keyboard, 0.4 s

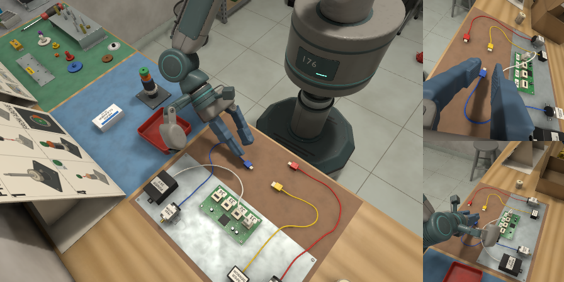R 17 578 339, 52 61 -60, -68 -13 -72, 24. Camera 650, -7 84 54, 100 9 0

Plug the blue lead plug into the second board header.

> d1 f23 w3 k2 e5 l9
